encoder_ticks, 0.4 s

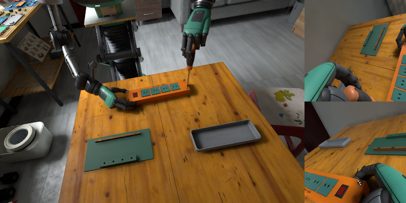R joints 15 13 -27 86 69 -41 4, 468 48 704, -20 81 -55, 97 24 0, 68, tips 15 6 124, 23 90 125, 6 88 125, -10 43 56, -22 42 51. L joints 110 89 -108 117 91 -45 -9, 476 312 900, 4 1 -100, -82 57 -3, 24, tips 14 -27 124, 23 -65 125, 6 -67 126, -10 -43 56, -21 -38 54. Torso joints 218. Base. Camera 961 143 1237, -64 0 -77, 13 99 -10
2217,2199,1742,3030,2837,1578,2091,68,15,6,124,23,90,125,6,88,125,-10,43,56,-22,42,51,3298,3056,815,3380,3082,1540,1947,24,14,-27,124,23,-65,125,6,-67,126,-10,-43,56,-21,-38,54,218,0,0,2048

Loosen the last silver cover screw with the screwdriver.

2218,2198,1741,3024,2841,1578,2085,53,18,36,120,23,74,125,6,72,122,-10,42,56,-21,41,51,3297,2920,798,3130,3520,1325,1220,9,17,-54,115,22,-54,121,6,-52,120,-11,-43,55,-20,-38,54,220,0,0,2048
